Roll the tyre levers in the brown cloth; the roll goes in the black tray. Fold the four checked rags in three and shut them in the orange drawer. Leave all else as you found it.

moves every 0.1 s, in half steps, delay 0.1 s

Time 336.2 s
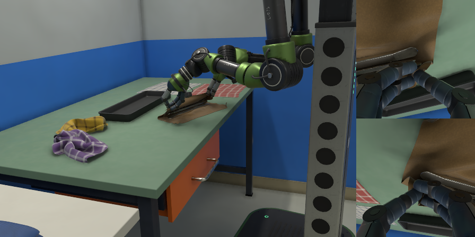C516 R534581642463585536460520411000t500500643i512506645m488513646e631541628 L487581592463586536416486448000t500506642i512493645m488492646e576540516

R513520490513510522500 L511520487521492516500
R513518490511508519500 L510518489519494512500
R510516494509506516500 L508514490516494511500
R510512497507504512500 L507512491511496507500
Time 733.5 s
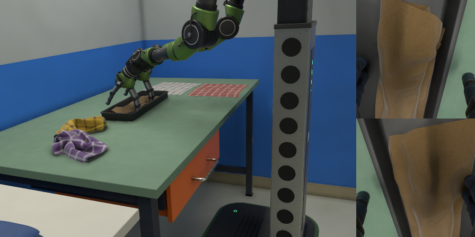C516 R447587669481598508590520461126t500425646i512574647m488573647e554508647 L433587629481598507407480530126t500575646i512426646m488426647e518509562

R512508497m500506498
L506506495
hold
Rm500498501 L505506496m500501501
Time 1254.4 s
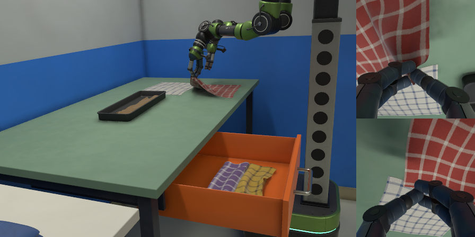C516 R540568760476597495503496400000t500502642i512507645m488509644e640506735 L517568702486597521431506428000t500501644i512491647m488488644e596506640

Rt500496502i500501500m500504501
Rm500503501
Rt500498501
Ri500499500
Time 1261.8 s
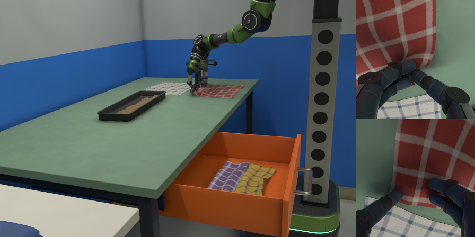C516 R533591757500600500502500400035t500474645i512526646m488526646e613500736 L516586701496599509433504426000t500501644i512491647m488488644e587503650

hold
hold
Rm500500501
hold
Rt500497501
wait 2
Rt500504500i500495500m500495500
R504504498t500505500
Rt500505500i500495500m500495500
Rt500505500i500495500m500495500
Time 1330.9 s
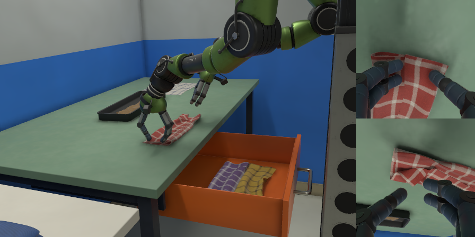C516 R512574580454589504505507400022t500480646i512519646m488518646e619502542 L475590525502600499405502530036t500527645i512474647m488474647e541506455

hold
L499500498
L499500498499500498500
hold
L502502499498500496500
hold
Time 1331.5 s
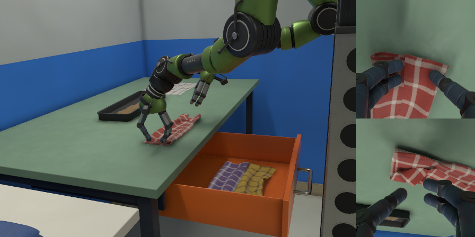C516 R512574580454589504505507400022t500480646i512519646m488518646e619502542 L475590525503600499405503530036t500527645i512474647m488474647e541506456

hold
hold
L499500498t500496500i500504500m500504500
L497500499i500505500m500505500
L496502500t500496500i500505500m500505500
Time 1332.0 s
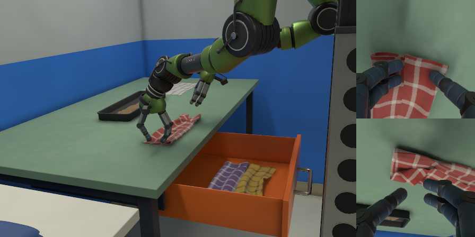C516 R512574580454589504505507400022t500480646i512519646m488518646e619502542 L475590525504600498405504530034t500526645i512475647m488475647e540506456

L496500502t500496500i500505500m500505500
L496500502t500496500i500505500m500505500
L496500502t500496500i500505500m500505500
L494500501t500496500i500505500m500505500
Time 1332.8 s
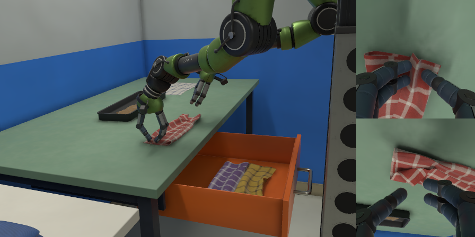C516 R512573580454589504505507400022t500480646i512519646m488518646e619502542 L473590526504600498405504530012t500516646i512487647m488487647e539506458

L496502500t500495500i500505500m500505500
L494500501t500495500i500505500m500505500
Lt500495500i500505500m500505500
L496500502t500495500i500506500m500506500
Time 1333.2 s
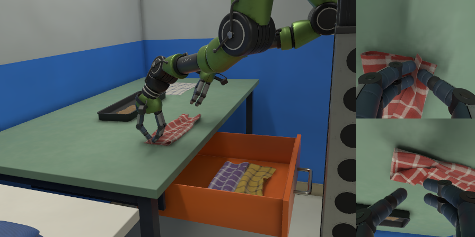C516 R512574580454589504505507400022t500480646i512519646m488518646e619502542 L472590526504600498405504530001t500510645i512492647m488492647e538505458

Lt500496500i500507499m500507499
Lt500497499i500504499m500504499
Lt500490496i500509496m500509496
Lt500484493i500513494m500513494
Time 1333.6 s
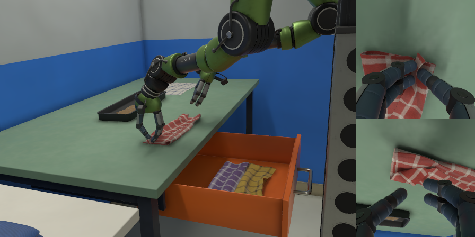C516 R512573580454589504505507400022t500480646i512519646m488518646e619502542 L472590526504600498405504530000t500510647i512493648m488493648e538505459

Lt500481490i500516492m500516492
hold
L503500497t500481491m500515493
L505498496503500503500
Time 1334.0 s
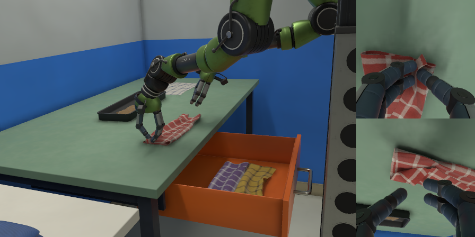C516 R512573580454589504505507400022t500480646i512519646m488518646e619502542 L471590527504600498405504530000t500510646i512493648m488494648e538505459

L508492494505498507500
L513484494507498512500
L520480491507498517500
L528482490508500518500
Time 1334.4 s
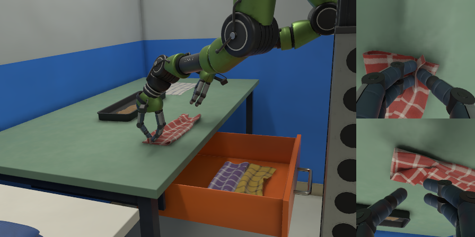C516 R511574581454589504505507400022t500480646i512519646m488518646e619502542 L473588526499600501404498529000t500510646i512493648m488494648e541506455

L532486488508500518500
L535490489508500518500
L535494489508500518500
L536500487507500517500
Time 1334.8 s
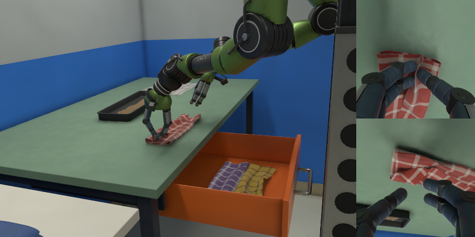C516 R512573580454589504505507400022t500480646i512519646m488518646e619502542 L478586524488599505405487529000t500510646i512493648m488494648e547507448

L530500489506500513500
L525502491504500509500
L515500494503500507500
hold
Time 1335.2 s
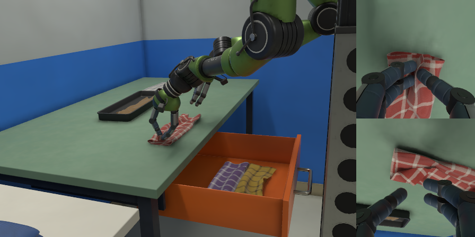C516 R512573580454589504505507400022t500480646i512519646m488518646e619502542 L482587523482598508406481528000t500510646i512493648m488494648e549507444

hold
hold
L502500499
hold
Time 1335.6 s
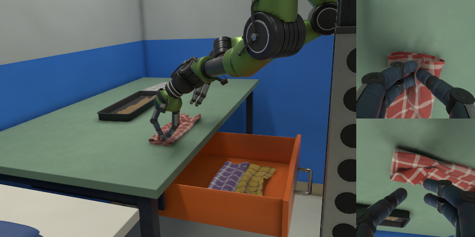C516 R512573580454589504505507400022t500480646i512519646m488518646e619502542 L482587523481598508406479528000t500509646i512493648m488494648e550506443

hold
hold
hold
hold
hold
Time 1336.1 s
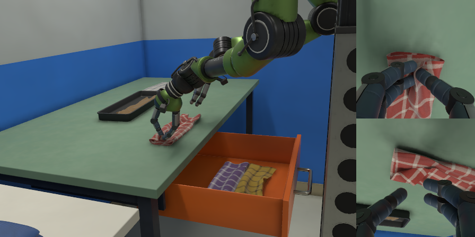C516 R512573580454589504505507400022t500480646i512519646m488518646e619502542 L482587523481598508406479528000t500509646i512493648m488494648e550506443

hold
Li500515493
hold
hold
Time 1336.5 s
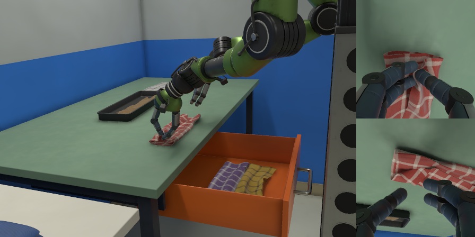C516 R512573580454589504505507400022t500480646i512519646m488518646e619502542 L482587523481598508406479528000t500507646i512494647m488495647e550506443

R496500500501500497500t500506500i500495500m500495500
R489500500499500494500
R475502502500500485500t500506500i500495500m500495500
R462504503499500478500t500506500i500495500m500495500
R448506505499500472500i500495500m500495500
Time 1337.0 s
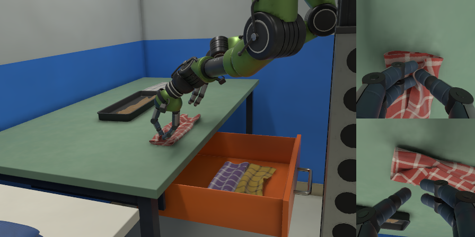C516 R509574581459591504505507400011t500486646i512514647m488514647e616503543 L482587523481598508406479528000t500507646i512494647m488495647e550506443

R439508505497500469500t500505498i500496499m500497499
R434508505497500464500t500501500i500498500m500498500
R432510504497500464500
R434510503496500467500
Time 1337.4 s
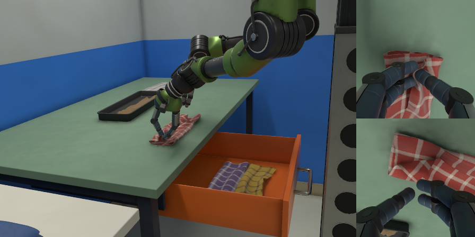C516 R498576582478597503506504400003t500490645i512510646m488510646e595506548 L482587523481598508406479528000t500507646i512494647m488495647e550506443

R436514499496500471500
R437516497496500476500
R439520494497500477500
R446526495498500481500
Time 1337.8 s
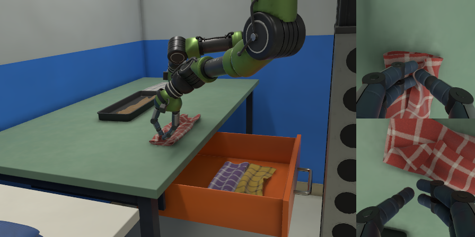C516 R489579582492600501507501400003t500489646i512510647m488509647e581506550 L482587523481598508406479528000t500507646i512494647m488495647e550506443

R457536497498500486500
R475542498
R488544498
R497536499
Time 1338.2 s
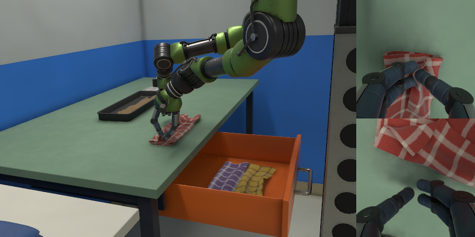C516 R483585581500600500507500400003t500489646i512510647m488509647e567503552 L482587523481598508406479528000t500507646i512494647m488495647e550506443

R500526500500500500500
R502514499
hold
hold
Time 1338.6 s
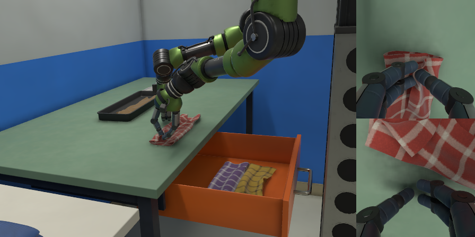C516 R482589581500600500507500400003t500489646i512510647m488509647e564502552 L482587523481598508406479528000t500507646i512494647m488495647e550506442

hold
R506500499 L502498499499500498500t500484492
R511500500 L504500498t500491495i500507496m500506496
R522500501 L506500498498500496500t500504498i500494498m500494498
R532500503 L507500495498500494500t500513499i500486499m500485499
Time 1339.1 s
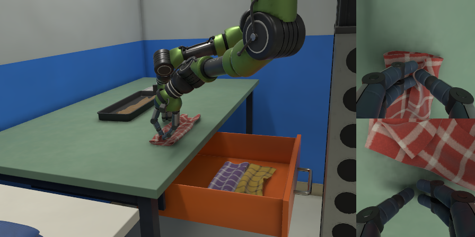C516 R483589581500600500507500400003t500489646i512510647m488509647e564503552 L482587523482598508406480528000t500508645i512494647m488495647e550506443

R541500504 L508500494497500493500t500515501i500485500m500484501
R546498506 L508500492497500493500m500488501
R551498506 L509500492497500493500t500505501i500495501m500495501
R553498507 L509500492497500493500t500501500i500499500
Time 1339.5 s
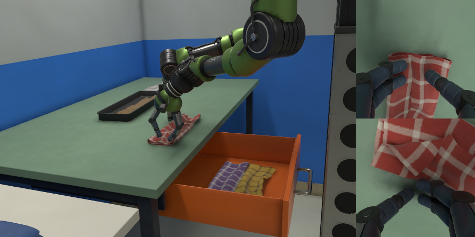C516 R489589582500600500507500400003t500489646i512510647m488509647e570504552 L483587522485599507406484529025t500522646i512479647m488480647e550506443

R553498507 L512502493497500493500
R553498507 L514502492496500491500
R552496508 L516502491496500491500
R552496508 L516500491496500491500
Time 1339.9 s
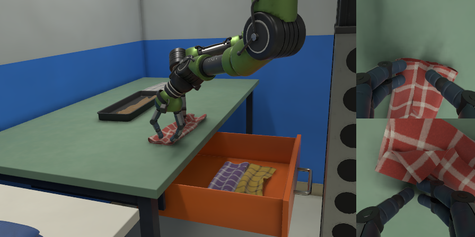C516 R498589583500600500507500400003t500489646i512510647m488509647e579506551 L485587520490599505405489529026t500522645i512479647m488479647e550506443

R552494508 L518500490497500493500
R553494507 L519498489497500493500
R553490507 L523498488
R553490505 L526496489498500494500
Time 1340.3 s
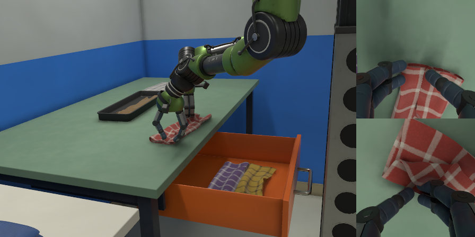C516 R506588585500600500507500400003t500489646i512510647m488509647e587507550 L488588519495600503404494529026t500522645i512479647m488479647e550506442

R553490505501500502500 L526494489
R551488506502500506500 L524490490498500496500
R546480506503500507500 L521482489500500500500
R538472503505500511500 L518472492
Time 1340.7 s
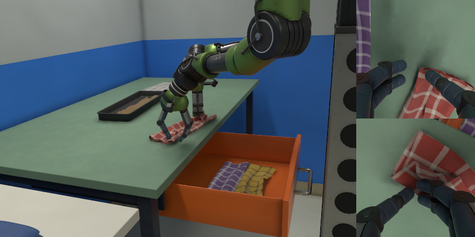C516 R514587586498600500507500400003t500489646i512510647m488509647e595506548 L492587517497600502404496529026t500522645i512479647m488479647e552506440

R529462501507500510500 L513462494502500506500
R519456498506500513500 L507458497503500507500
R510454498506500513500 L505458496503500507500
R507458497505500511500 L502460499503500507500
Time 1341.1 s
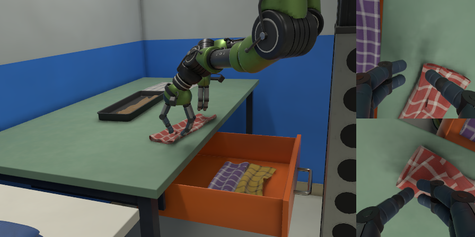C516 R519581587492600503506504400003t500489646i512510647m488509647e604506545 L494581516494600503405493529026t500522645i512479647m488479647e553506436

R505468496503500507500 L502470499
R503478497502500506500 L502480499502500504500
L502488499
R502494499
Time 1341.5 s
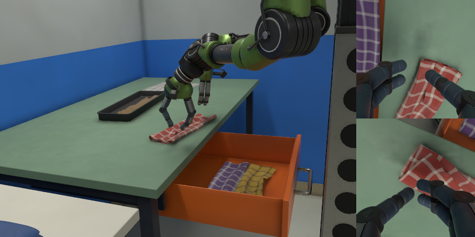C516 R519576586487599505506506400003t500489646i512510647m488509647e609505544 L494576516491600504405490529026t500522645i512479647m488479647e554505434

hold
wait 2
R502498499500498500500t500492500i500508500m500508500 L501500502t500508500i500492500m500492500
R501500497500496500500t500483500i500516500m500517500 L499500503500502500500t500517500i500483500m500484500
R500500496502492499500t500477500i500523500m500523500 L499500507500504500500t500523500i500476500m500477499
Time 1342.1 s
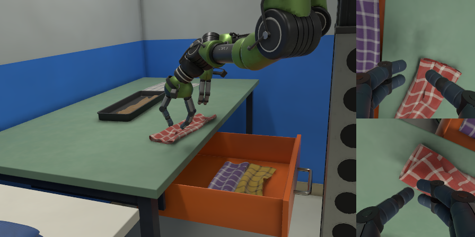C516 R519575586487599505507506400011t500485646i512514647m488513647e609505544 L494576517491599504405490529034t500526646i512475647m488475647e554505434

R502502495501488497500 L498500510t500526500i500474500m500474499
R503502492503482497500 L496502515500506500500t500524500i500475500m500475500
R503502492503478497500 L495502519500508500500m500483500
R502504490503474497500 L494502522500510500500i500492499
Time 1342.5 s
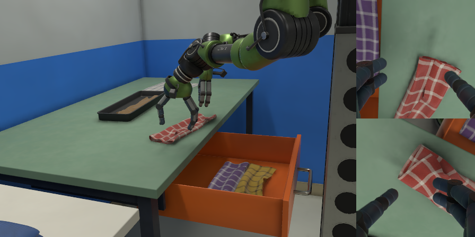C516 R519576586488599505512507401049t500466646i512533647m488532647e610505544 L493576518491599504405490531088t500553646i512448647m488448647e554506435

R503504488503470497500 L493502525500510500500
R503504488503468497500 L491502526500510500500
R503504488503468497500 L492504527499510498500
R503504488503468497500 L492504527499512498500
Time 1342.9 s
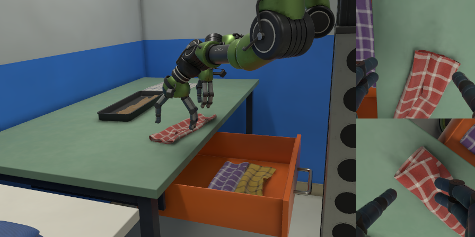C516 R520576584489599505528508404052t500465646i512534647m488534647e612504543 L492576522491600505407490536103t500561646i512440647m488440647e552506438

R503504488503468497500 L492504527499512498500
R503504488503468497500 L492502527500512500500
R504504489503468497500 L491502526500510500500
R503504488502468495500 L491502526500510500500
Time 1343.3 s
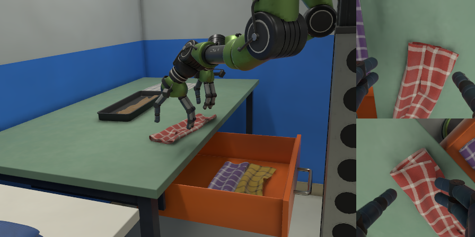C516 R520577582491599505545508411052t500465646i512534647m488534647e614503543 L491577527493600504410491542104t500561646i512440646m488440647e550506442

R503504488502468495500 L491502526500510500500
R503504488500468496500 L494504527500512500500
R503506488501468497500 L492504527500512500500
R503504488501468497500 L494504527500510500500
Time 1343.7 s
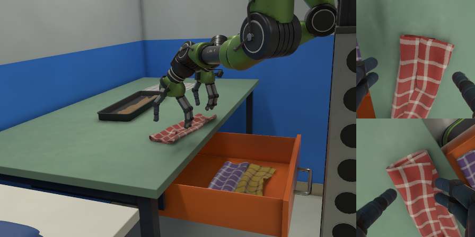C516 R520578580493600504563508422052t500465646i512534647m488534647e616503542 L489578532493600505413491548104t500561646i512440646m488440647e548507446

R503506488501468497500 L491504526500510500500
R504508489501470497500 L491506526500510500500
R504512489501474497500 L494512522499510498500
R503522492501480497500 L496520517
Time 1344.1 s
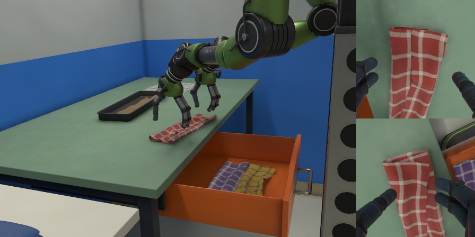C516 R521579578494600504574507433052t500465646i512534647m488534647e617503541 L488579536493600505415492553104t500561646i512440646m488440647e546507449

R501530493501486497500 L498530510500504500500
R500530496 L500530504
R501522497 L501522502
R502512499 L500512500
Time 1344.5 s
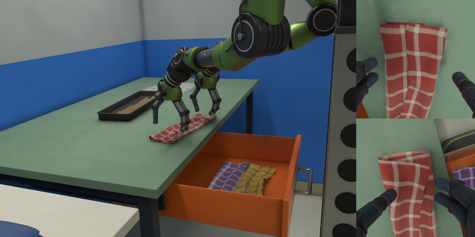C516 R521583578495600504580506441052t500465646i512534647m488534647e616503541 L487583538494600505417492555104t500561646i512440646m488440647e545506452

hold
hold
R501500497
hold
hold
